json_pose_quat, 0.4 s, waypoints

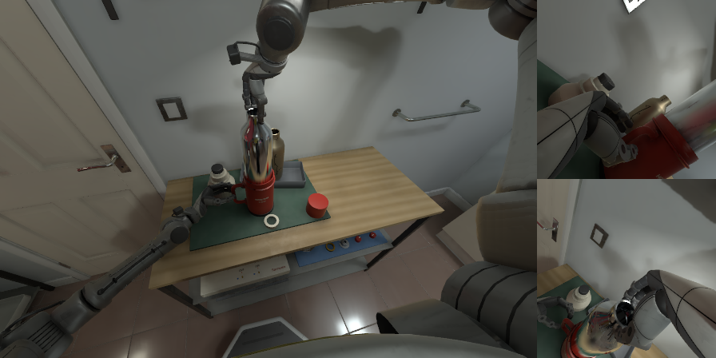R 603 -73 1269, 0 0 -100, 98 21 0, 40, tips 14 22 134, 25 78 136, 6 77 136, -11 71 131. L 601 37 965, 1 -100 0, -100 -1 0, 30, tips 15 -28 134, 25 -73 135, 7 -74 135, -11 -74 131. Base. Head -11 46. Camera 135 -15 1499, 68 -14 -72, -19 -98 0
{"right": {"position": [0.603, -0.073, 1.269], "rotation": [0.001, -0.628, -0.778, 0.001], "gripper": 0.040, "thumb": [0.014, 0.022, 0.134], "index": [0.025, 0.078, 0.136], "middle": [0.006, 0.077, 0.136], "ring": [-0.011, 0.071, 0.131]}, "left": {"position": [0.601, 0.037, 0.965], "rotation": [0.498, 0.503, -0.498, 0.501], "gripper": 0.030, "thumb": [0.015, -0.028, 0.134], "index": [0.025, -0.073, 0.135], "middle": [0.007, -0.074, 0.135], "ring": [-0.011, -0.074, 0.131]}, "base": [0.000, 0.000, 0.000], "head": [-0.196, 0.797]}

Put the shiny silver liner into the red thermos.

{"right": {"position": [0.603, -0.073, 1.201], "rotation": [0.001, -0.628, -0.778, 0.000], "gripper": 0.025, "thumb": [0.017, 0.053, 0.125], "index": [0.023, 0.056, 0.130], "middle": [0.006, 0.068, 0.132]}, "left": {"rotation": [0.498, 0.502, -0.498, 0.501], "thumb": [0.014, -0.027, 0.134], "index": [0.025, -0.074, 0.135], "middle": [0.007, -0.073, 0.135], "ring": [-0.011, -0.075, 0.131]}, "head": [-0.195, 0.796]}
